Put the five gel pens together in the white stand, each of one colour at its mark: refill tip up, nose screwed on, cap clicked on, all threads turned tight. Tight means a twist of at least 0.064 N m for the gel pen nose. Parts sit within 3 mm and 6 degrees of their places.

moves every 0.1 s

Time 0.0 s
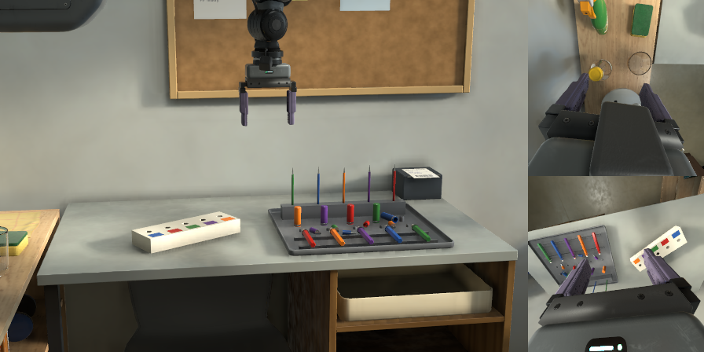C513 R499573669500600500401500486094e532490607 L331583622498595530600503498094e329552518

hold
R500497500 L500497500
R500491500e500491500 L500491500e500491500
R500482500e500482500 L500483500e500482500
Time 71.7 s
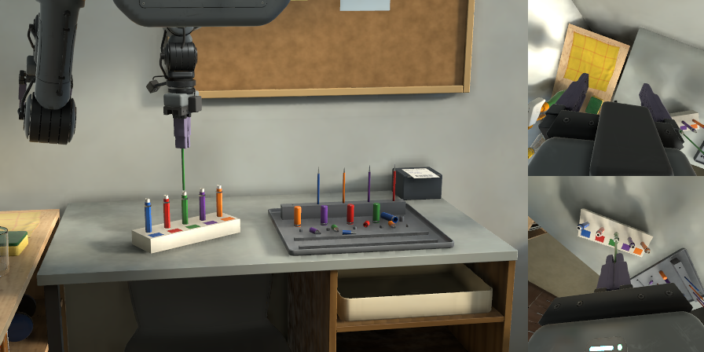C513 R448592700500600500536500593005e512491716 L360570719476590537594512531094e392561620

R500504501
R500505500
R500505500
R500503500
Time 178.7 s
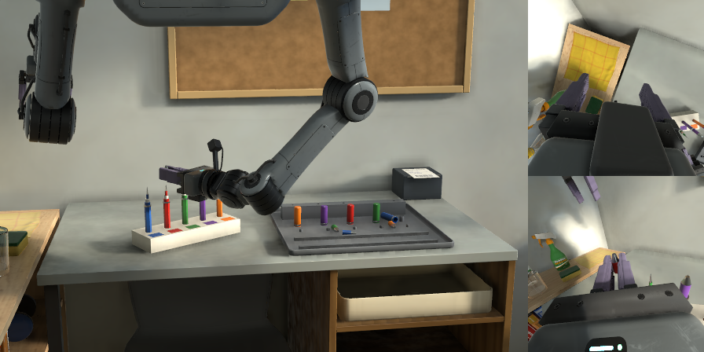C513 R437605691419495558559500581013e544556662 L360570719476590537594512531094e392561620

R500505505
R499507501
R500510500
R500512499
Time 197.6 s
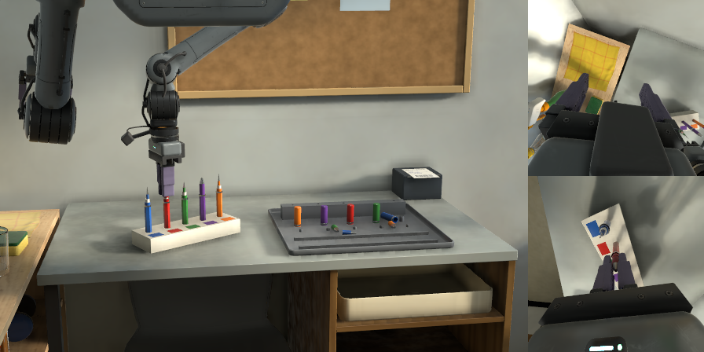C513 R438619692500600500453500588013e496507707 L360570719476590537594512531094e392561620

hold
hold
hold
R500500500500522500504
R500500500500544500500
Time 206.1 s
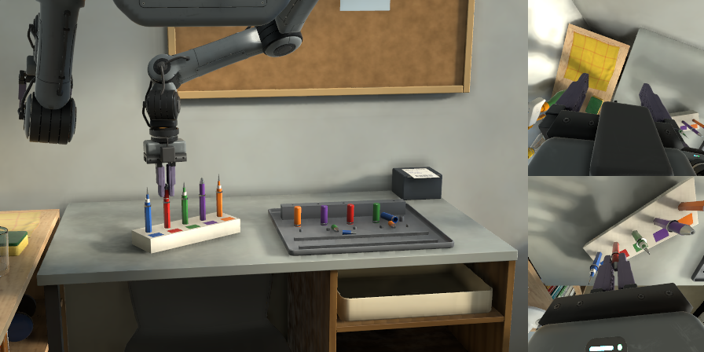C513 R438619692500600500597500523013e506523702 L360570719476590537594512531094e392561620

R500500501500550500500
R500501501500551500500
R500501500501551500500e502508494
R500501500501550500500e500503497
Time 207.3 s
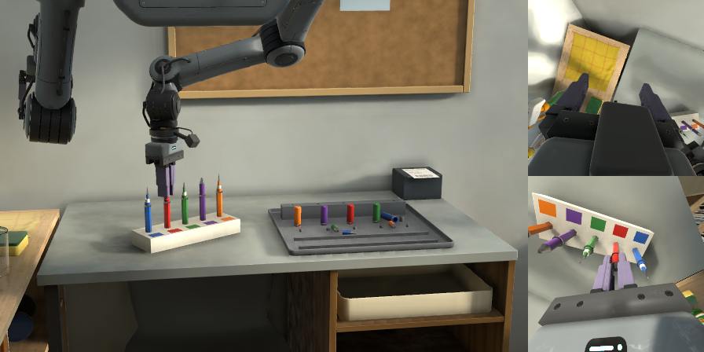C513 R438620692500600500451500413013e508529698 L360570719476590537594512531094e392561620

R500500500500551500500e501501499
R500501500500549500500
R500500500500539500500
R500500500500527500510
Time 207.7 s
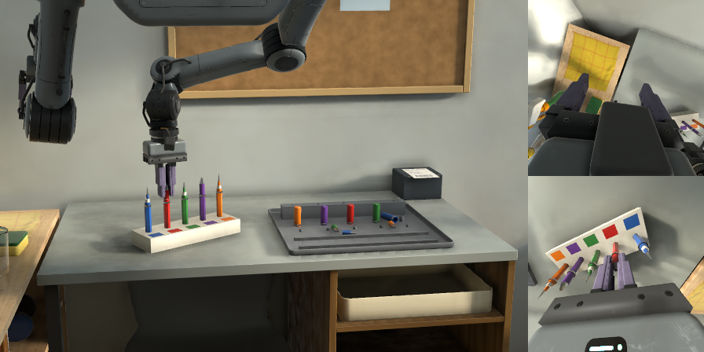C513 R438620692500600500408500460013e508532696 L360570719476590537594512531094e392561620

R500500500500514500507
hold
hold
hold
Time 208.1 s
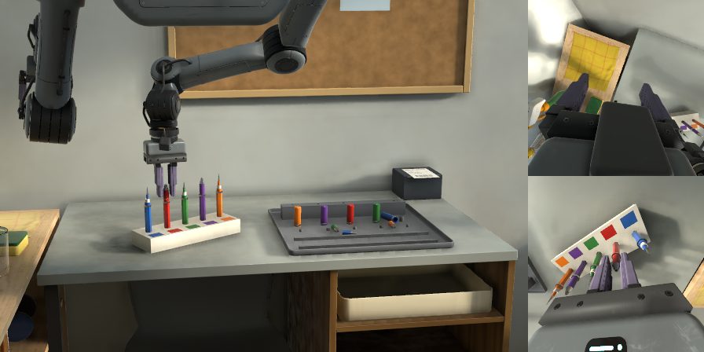C513 R438620692500600500405500467020e509533695 L360570719476590537594512531094e392561620

hold
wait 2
R500500500500477500500e498491507
R500500500500455500500
R500500501500447500500
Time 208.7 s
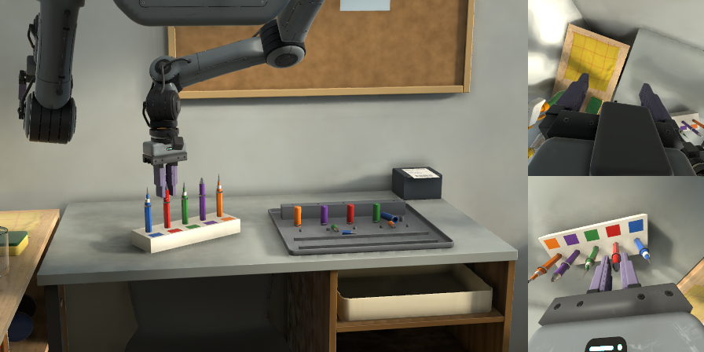C513 R438620692500600500421500438020e508530698 L360570719476590537594512531094e392561620

R500500500500446500500
R500500500500446500500e494483511
R500500500500446500500
R500500500500447500500
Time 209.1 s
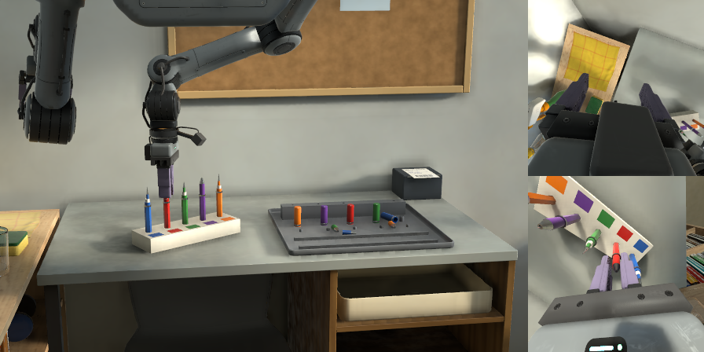C513 R438620692500600500502500400020e505523702 L360570719476590537594512531094e392561620

R500499500500446500500
R500499500500446500500e490480508
R500500500500447500500
R500500500500447500500
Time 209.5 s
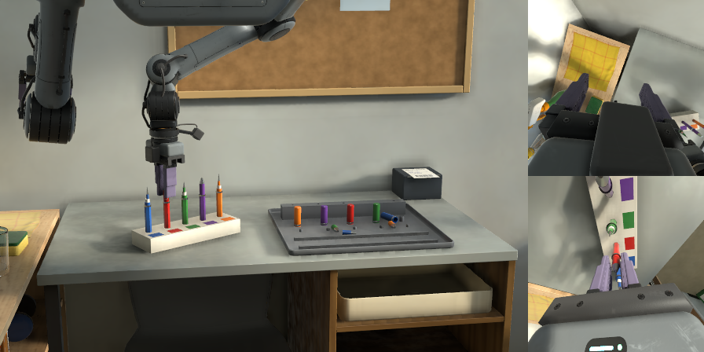C513 R438620692500600500567500426020e501515705 L360570719476590537594512531094e392561620

R500500500500446500500
R500500501500446500500e487479505
R500500500500447500500e492486503
R500499500500446500500e498496501
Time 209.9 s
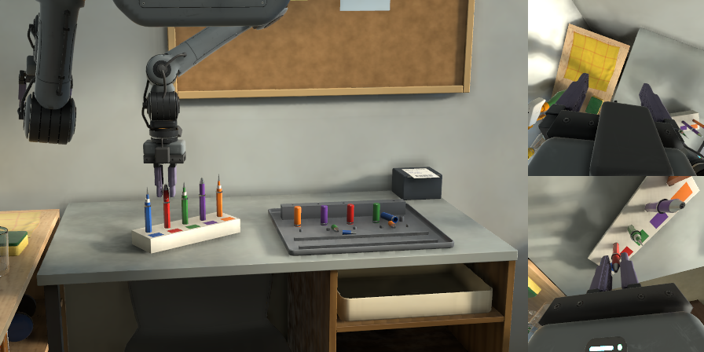C513 R438620692500600500600500508020e496508707 L360570719476590537594512531094e392561620

R500500500500446500500e502502500
R500500500500446500500e501501500
R500500500500447500500e500499500
R499500500500447500500e500499500
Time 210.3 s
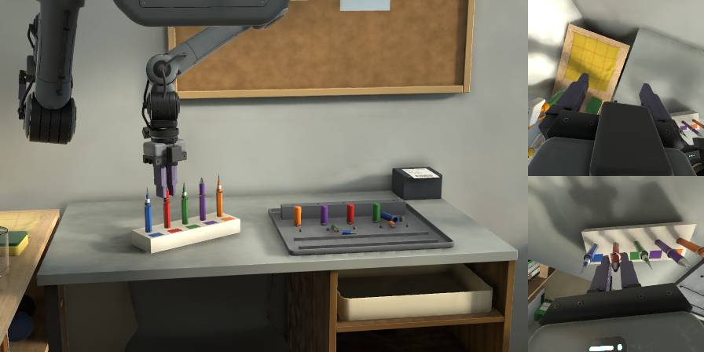C513 R438620692500600500570500571020e496508707 L360570719476590537594512531094e392561620

R500500500500446500500e501500500
R500500500500446500500e500500500
R500500500500448500500e501497501
R500500500500459500500e500497501
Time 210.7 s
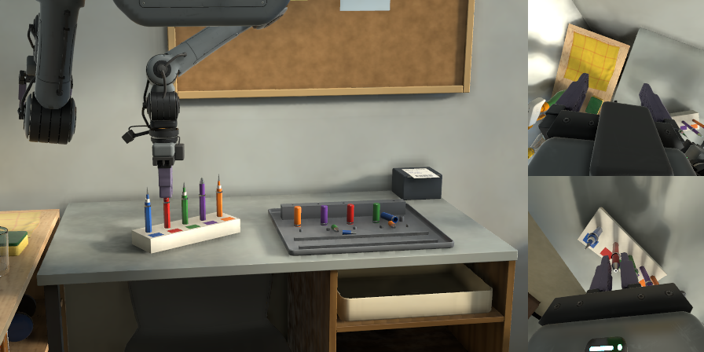C513 R438620692500600500489500599020e496507707 L360570719476590537594512531094e392561620

R500500500500472500500e502502500
R500500500500485500500
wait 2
R500500500500500500480
hold
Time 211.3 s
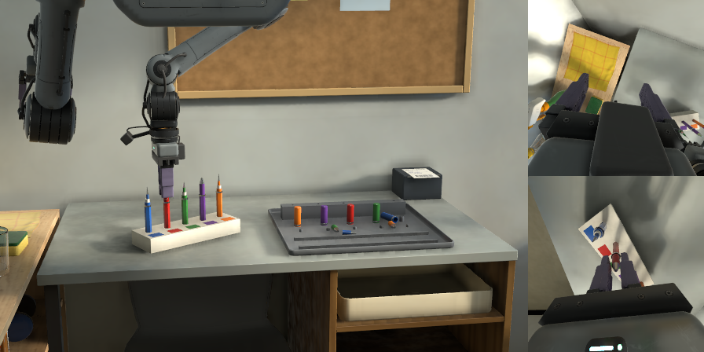C513 R438620692500600500470500595020e497508707 L360570719476590537594512531094e392561620

hold
hold
hold
hold
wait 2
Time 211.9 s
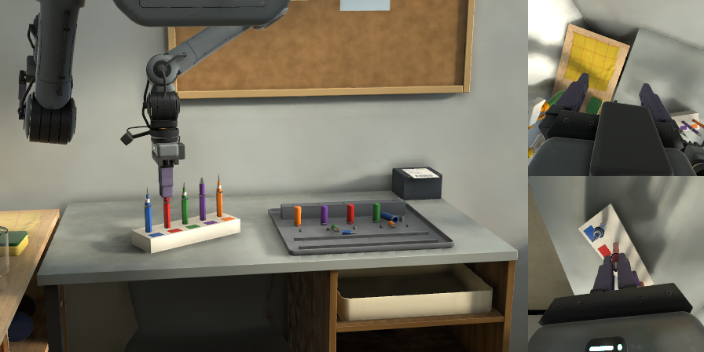C513 R438620692500600500470500595012e497508707 L360570719476590537594512531094e392561620

R500500500500523500504
R500500500500545500500
R500500500500552500500
R500500500500552500500
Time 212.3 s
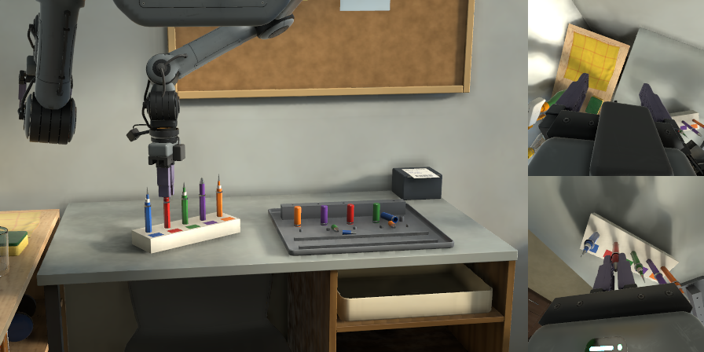C513 R438620692500600500532500595012e500513706 L360570719476590537594512531094e392561620

R499501500500552500500
R500501501500553500500
R500500501500552500500
R500500501500552500500
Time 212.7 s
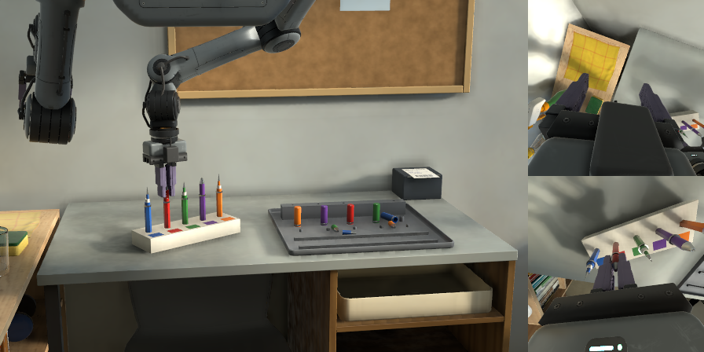C513 R438620692500600499590500543013e504521703 L360570719476590537594512531094e392561620

R500501500501553500500
R500501500501553500500
R500501501500552500500
R500500501500553500500e503509494
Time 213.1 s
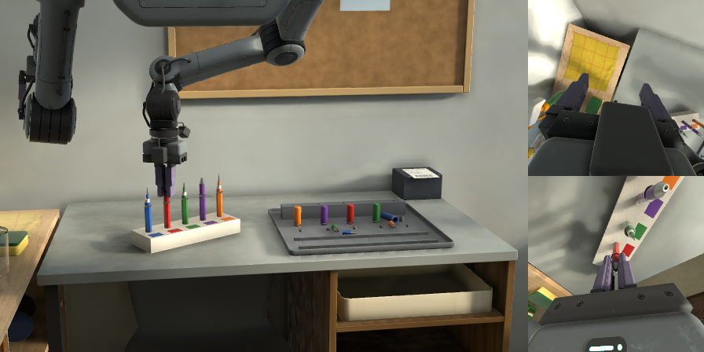C513 R438620692500600500597500475013e508528699 L360570719476590537594512531094e392561620

R500500501500553500500e501505496
R500500500500552500500e500501499
R500500500500552500500e500502499
R500500500500553500500e500501499
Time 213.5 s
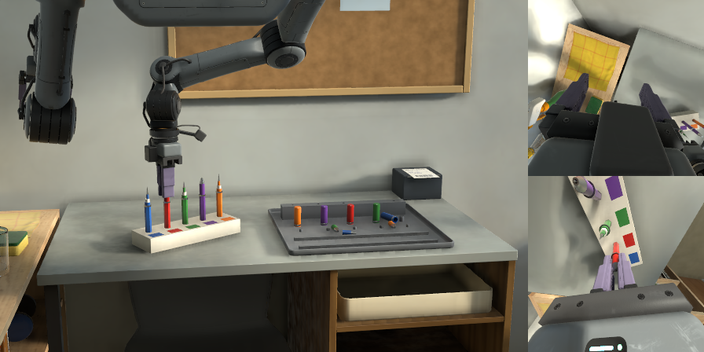C513 R438620692500600500549500413013e508530698 L360570719476590537594512531094e392561620

R500500500500553500500e499498501
R500500501500552500500e499500500
R500500501500553500500e500502499
R500500500500553500500e500501499
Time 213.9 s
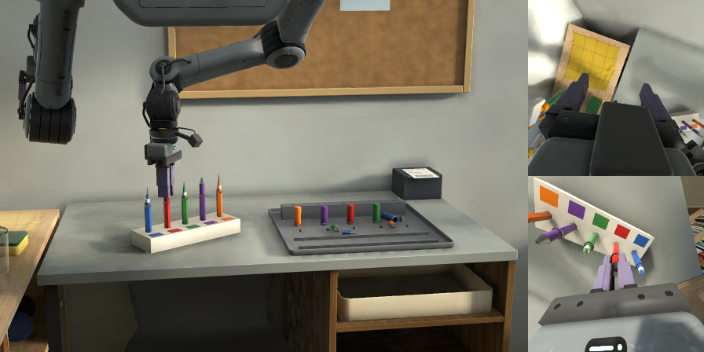C513 R438620692500600500462500407013e508530698 L360570719476590537594512531094e392561620

R500500500500553500500e500502498
R500500500500551500504e500500500
R500500501500541500500
R500500501500529500500
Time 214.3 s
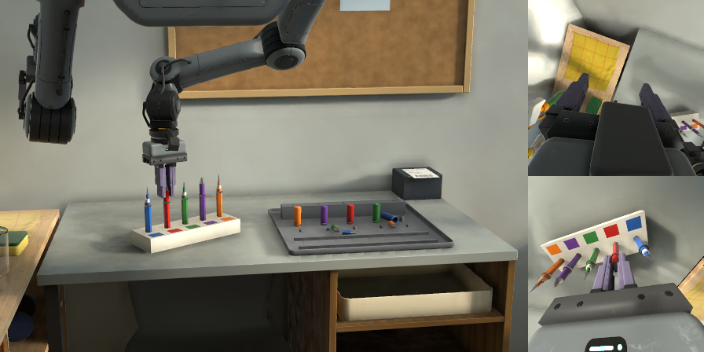C513 R438620692500600500413500451013e508531697 L360570719476590537594512531094e392561620

R501500500500515500500
R501500500500503500500
R500500500500490500500e498494504
R500500500500481500500
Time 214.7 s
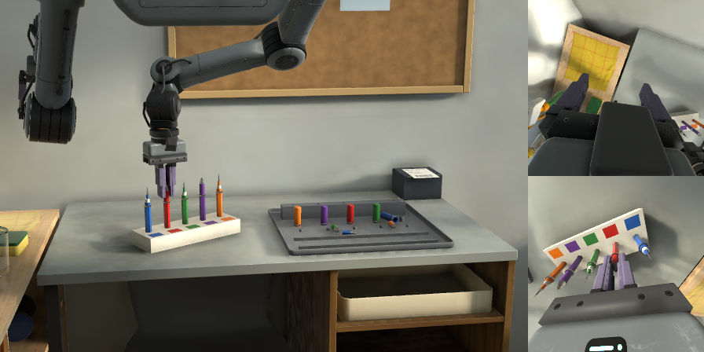C513 R438620692500600500412500452013e508531697 L360570719476590537594512531094e392561620

R500500500500485500500
R500500500500494500510
R500500500500499500507
hold
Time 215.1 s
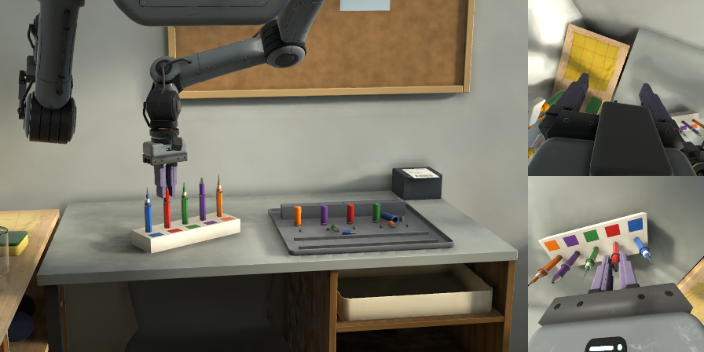C513 R438620692500600500419500441022e508530698 L360570719476590537594512531094e392561620

hold
hold
hold
hold
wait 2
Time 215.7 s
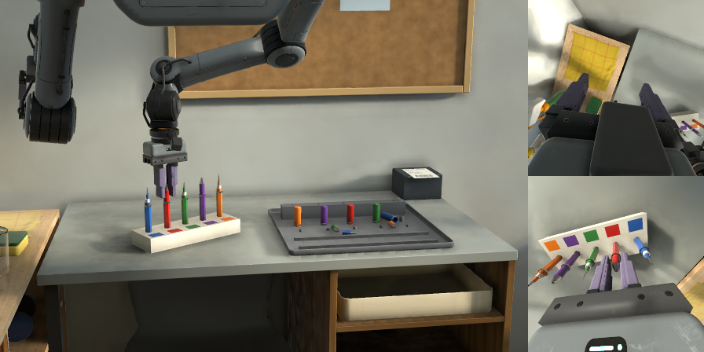C513 R438620692500600500419500441020e508530698 L360570719476590537594512531094e392561620

R500492500e498493506
R501483500e498484512
R506476501e502477517
R514474503e509472521
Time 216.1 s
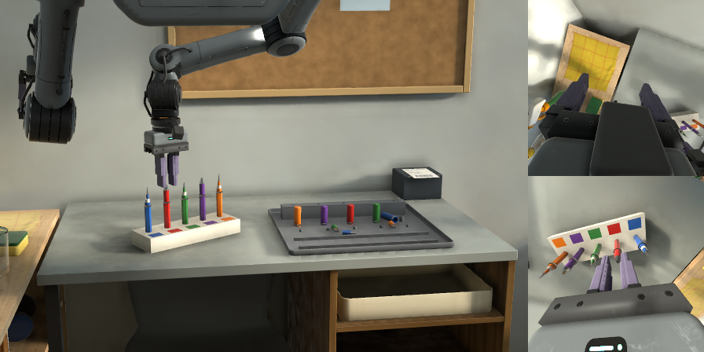C513 R440612692499600500419500441020e508523702 L359570719476590537594512531094e392561620

R531480506500501500500e524469524
R547488508501503500500e540473521
R557493510501504501500e554483513
R560496511502504501500e562490506
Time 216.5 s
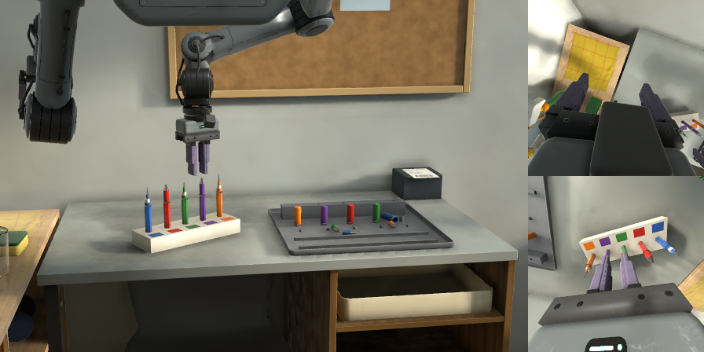C513 R460607697498600502417500445020e525513711 L360570719476590537594512531094e392561620

R561498512502505501500e565492499
R560500511502505502500e565491493
R560501511502505502500e567494484
R561502511503505501500
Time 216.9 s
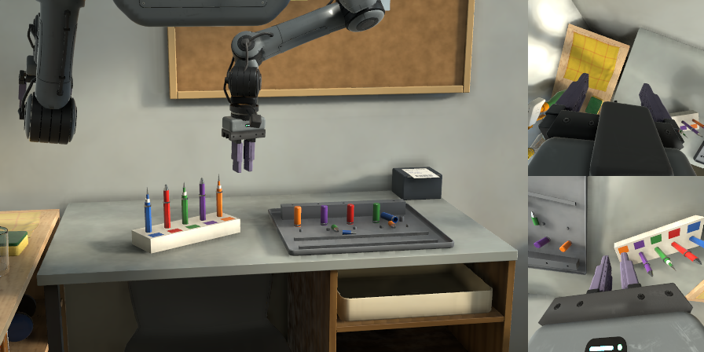C513 R487607702496600506413500451020e554509708 L360570719476590537594512531094e392561620

R561503511503505501500
R560504512502505501500
R560505512502505501500
R560506511503505501500e549482465
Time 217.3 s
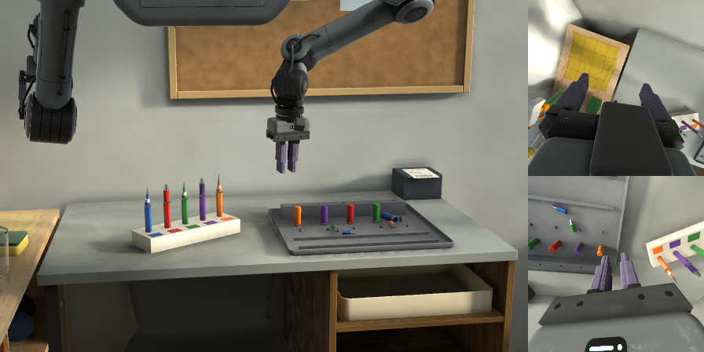C513 R514609707495599510409500458020e580504695 L360570719476590537594512531094e392561620

R560508511503506501500e543482464
R560509512503506502500e536484463
R560511512503505502500
R560512511503505501500
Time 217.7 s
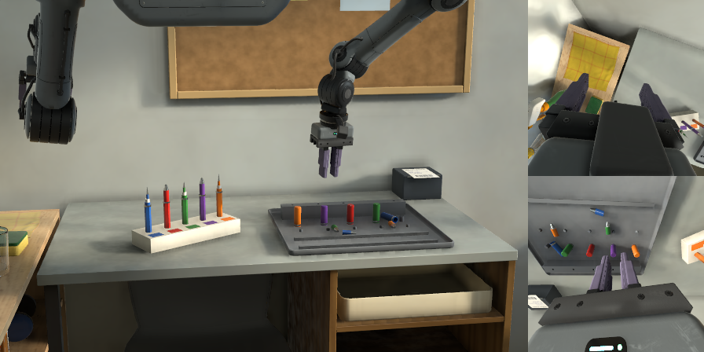C513 R537612711494599514406500465020e597497679 L360570719476590537594512531094e392561620

R558514511503505501500
R557517512503505501500
R555521511503505501500
R551523509503505501500
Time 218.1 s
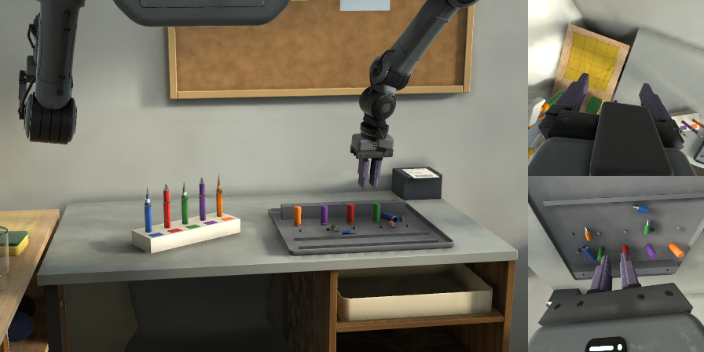C513 R565621717494598519404500473020e603495669 L360570719476590537594512531094e392561620

R541525508503505501500
R533526507503505500500e496509504
R522525505503505500500e493511509
R514523503503504500500e493513507
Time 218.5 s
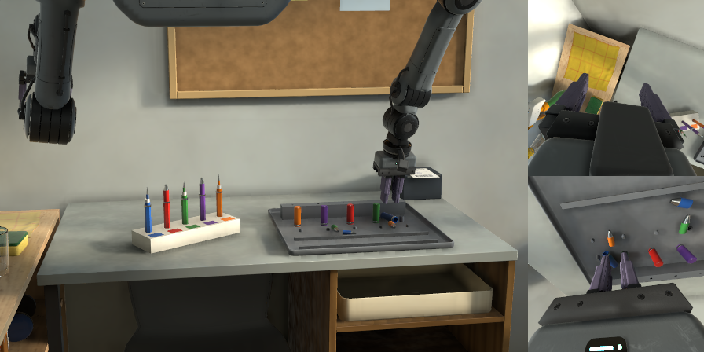C513 R577631720495597523402500479020e601498670 L360570719476590537594512531094e392561620

R507519501502503500500
R503514500
R500507501501501500500
hold
